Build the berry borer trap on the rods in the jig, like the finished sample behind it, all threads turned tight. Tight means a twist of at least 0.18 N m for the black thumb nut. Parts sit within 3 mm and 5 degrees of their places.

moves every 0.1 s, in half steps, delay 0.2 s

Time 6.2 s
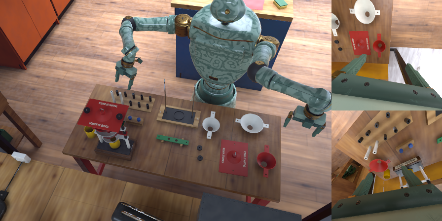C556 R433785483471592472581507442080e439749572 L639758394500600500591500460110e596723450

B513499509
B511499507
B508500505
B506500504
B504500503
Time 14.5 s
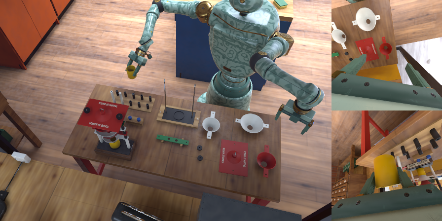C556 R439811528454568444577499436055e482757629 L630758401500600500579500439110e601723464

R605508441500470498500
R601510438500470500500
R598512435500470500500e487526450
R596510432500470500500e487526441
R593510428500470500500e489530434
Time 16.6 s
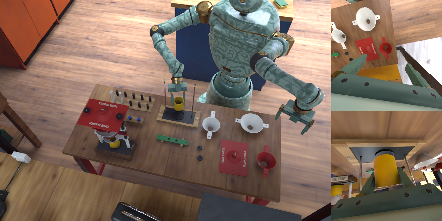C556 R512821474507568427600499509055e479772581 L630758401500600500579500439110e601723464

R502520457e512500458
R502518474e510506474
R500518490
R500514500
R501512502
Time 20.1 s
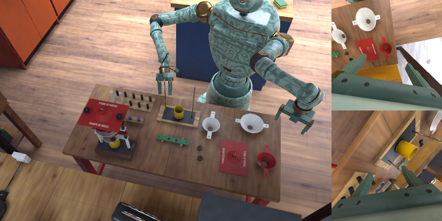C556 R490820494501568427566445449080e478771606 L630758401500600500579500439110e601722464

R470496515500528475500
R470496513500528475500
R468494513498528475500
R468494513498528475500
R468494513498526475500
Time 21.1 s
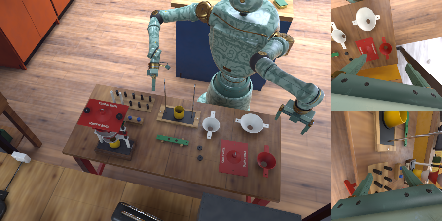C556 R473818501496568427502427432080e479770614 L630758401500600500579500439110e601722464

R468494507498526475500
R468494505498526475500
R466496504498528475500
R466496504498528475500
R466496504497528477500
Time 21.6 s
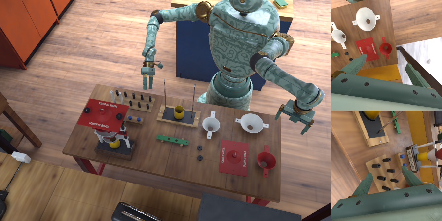C556 R464817503494568427467430437080e479770615 L630758401500600500579500439110e601723464

R467496502497528477500
R467496500496528474500
R467494500496528474500
R465496500498528475500
R465496500497526477500
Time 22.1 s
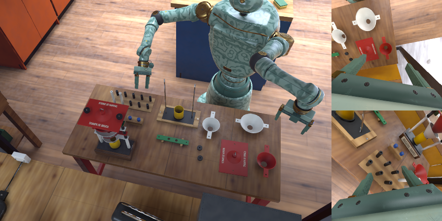C556 R454817503491568427436440451080e479771614 L630758401500600500579500439110e601723464

R466496498495526476500
R466496498495528476500
R464494496495528476500
R464496496495528476500
R466498496496528474500
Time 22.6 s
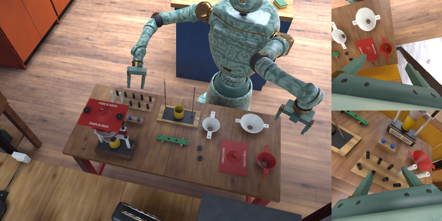C556 R445816503489568428414457472080e479772611 L630758401500600500579500439110e601723464

R464496496496528474500
R465494494495528476500
R463496493495528476500
R463498491495528476500
R463496491493528476500
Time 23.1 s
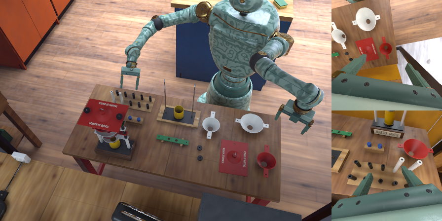C556 R435815501487568428402478497080e478773605 L630758401500600500579500439110e601723464

R465496492493526478500
R473496494496522481500
R481496495497516487500
R488498497497510493500
hold
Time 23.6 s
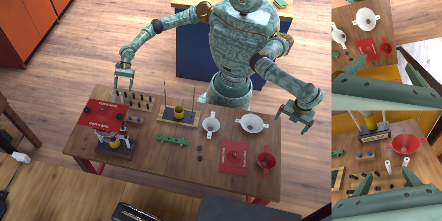C556 R426815498485568429402500520080e478774598 L630758401500600500579500439110e601723464

hold
hold
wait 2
R501498502
hold
hold
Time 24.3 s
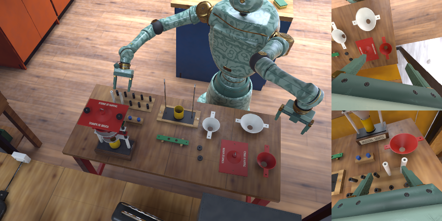C556 R425815498484568428403501523080e478774596 L630758401500600500579500439110e601723464

hold
R500498500500500500460
R500498500500500500460
R502498500500500500473
hold
hold
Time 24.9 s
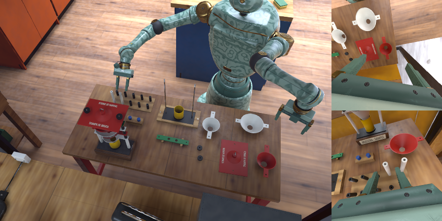C556 R425815498484568428403501523040e478774596 L630758401500600500579500439110e601723464

hold
R499506498
R496520489
R496530481
R497534477
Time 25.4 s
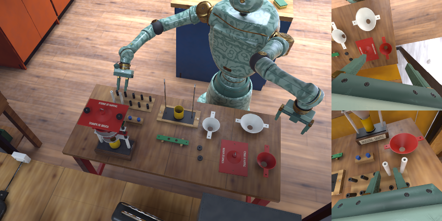C556 R425816498484568428403501523036e478774596 L630758401500600500579500439110e601722464

R496532481
R496528483
R495524485
R497522485
R498516489
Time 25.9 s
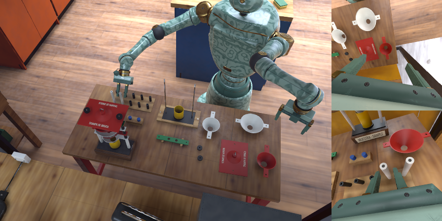C556 R424824492484568428403502523036e480778588 L630758401500600500579500439110e601723464

hold
R500500500
hold
hold
R500498500500500500474
hold
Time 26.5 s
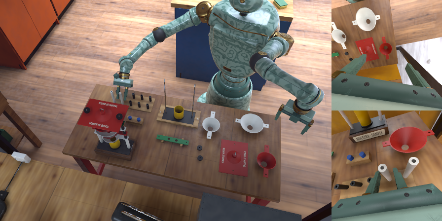C556 R424827490484568428403501523036e481779584 L630758401500600500579500439110e601723464

hold
hold
R501484502
R502460500500498500494
R513434497500494500500
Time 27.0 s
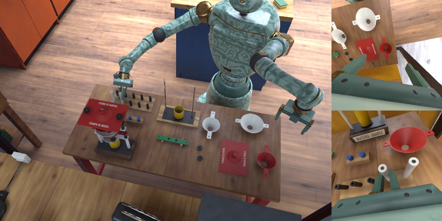C556 R424827490484568429403502523015e481779583 L630758401500600500579500439110e601723464

R535414490500488500500
R553408484500484500500
R567410479500484500500
R575416477500484500500
R580418474500482498500
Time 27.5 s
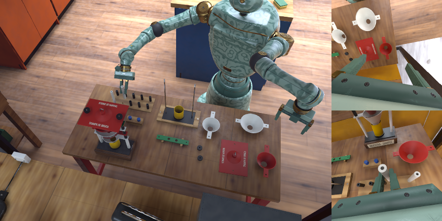C556 R432807488490568427401501514015e478772588 L630758401500600500579500439110e601722464

R580418474500482498500
R581418472498484500500
R580418474498484500500
R580420474500484500500
R580418474500482500500
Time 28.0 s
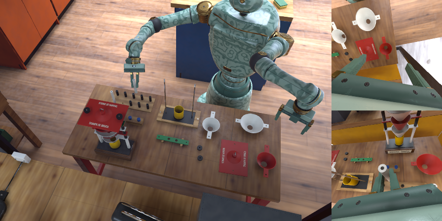C556 R453785481501568427400500500015e476765589 L630758401500600500579500439110e601723464

R578418475500482500500
R578416475500484498500
R578416475500484498500
R575416477500484500500
R573418476500484500500
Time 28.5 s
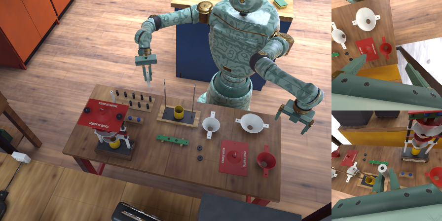C556 R474763474512568428401501484015e475756582 L630758401500600500579500439110e601723464

R567426479500484500500
R553440484498488500500
R535460492498492500500
R515482497
hold
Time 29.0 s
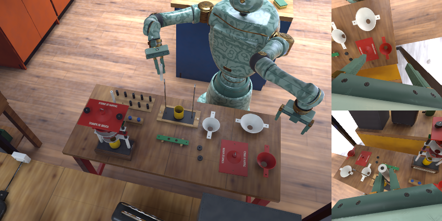C556 R491745468521568430404500472015e478745571 L630758401500600500579500439110e601723464

hold
hold
R506504510
R512510517
R509512514
R503512507
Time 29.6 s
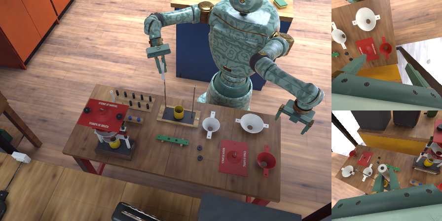C556 R492744469522568430404500471015e478744571 L630758401500600500579500439110e601723464

R501512502
R500512500
R500508502
hold
R502500500
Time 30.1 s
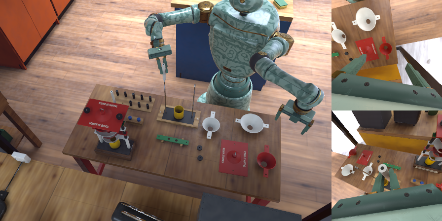C556 R493747470522568430404501471015e477746573 L630758401500600500579500439110e601723464

hold
hold
hold
R501522502
R501548502
R500564502
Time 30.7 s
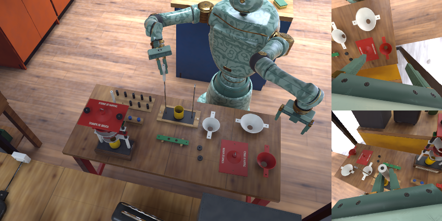C556 R493748470522568430404500471015e477747573 L630758401500600500579500439110e601723464

R500568500
R500570500
R500570502
R500572502
R502572500
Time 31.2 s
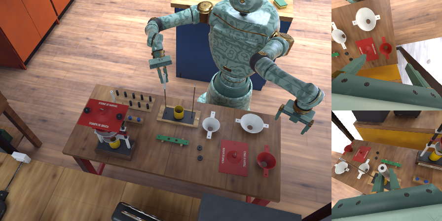C556 R493766470522568430404501471015e476756577 L630758401500600500579500439110e601722464

R502572500
R500572502
R500572502
R501572502
R501572502
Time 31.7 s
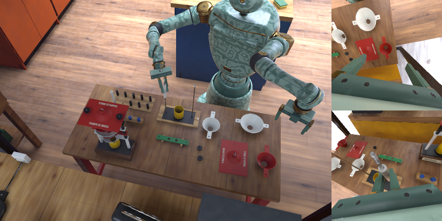C556 R493786470522568430404501471015e477766580 L630758401500600500579500439110e601722464

R500570500
R500572500
R500572500
R501570502
R501570502
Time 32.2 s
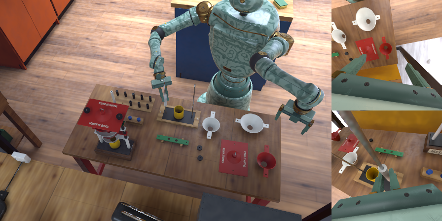C556 R493806470522568430404501471015e480775582 L630758401500600500579500439110e601722464

R500564502
R500556500
R502538500
R501524502
R500510502
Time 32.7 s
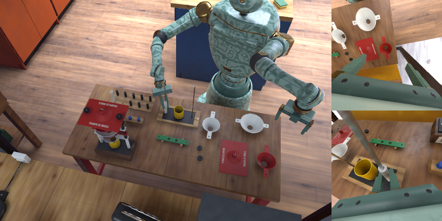C556 R493824470522568430404501471015e483783583 L630758401500600500579500439110e601722464

hold
hold
hold
R500502500502500500521
hold
R500500500500500500500
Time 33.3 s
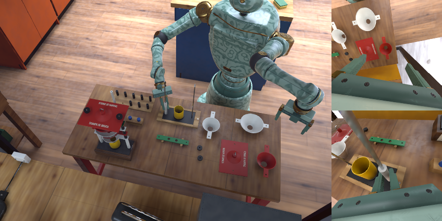C556 R493825470522567430404501471015e484785583 L630758401500600500579500439110e601723464

hold
R497490512
R493476529
R480466549500504500500
R464466563500508500500
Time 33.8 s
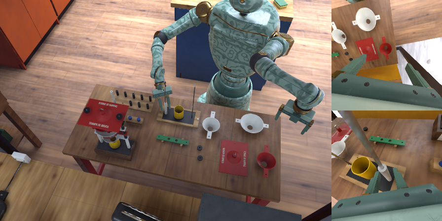C556 R493825471522568430404501471036e483784583 L630758401500600500579500439110e601723464

R446472571500514500500
R429482574500522500500
R418488569500528500500
R411490563500528500500
R405490555500530500500
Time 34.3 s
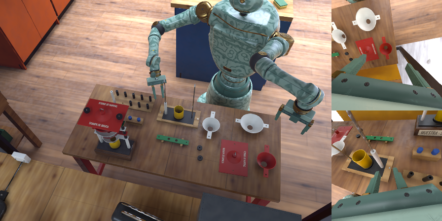C556 R481818488514568428402501482036e480778601 L630758401500600500579500439110e601722464

R400492548500530500500
R396492539500530500500
R392492530500532500500
R391494519500532500500
R389494508500532502500
